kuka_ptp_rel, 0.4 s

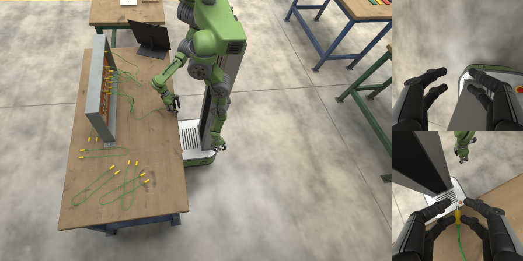R joints -47 -45 80 49 64 -113 19, 185 77 884, -42 21 -89, 45 90 0, 22, tips 18 -19 147, 18 20 147, -18 12 144, -18 -12 144. L joints -17 -43 23 21 0 -21 -153, -148 275 571, -27 11 -96, 96 1 -27, 40, tips 18 28 147, 18 -28 147, -18 -28 147, -18 28 147. Torso joints 825. Base. Camera 267 940 2112, -14 -48 -87, -99 14 8

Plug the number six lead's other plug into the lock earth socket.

R: PTP_REL {A1 -1.72, A2 -0.29, A3 -1.78, A4 2.75, A5 -6.98, A6 16.83, A7 17.78}
L: PTP_REL {A1 0.01, A2 -0.24, A3 0.23, A4 0.12, A5 0.05, A6 -0.13, A7 0.01}
L: GRIP(40.3)
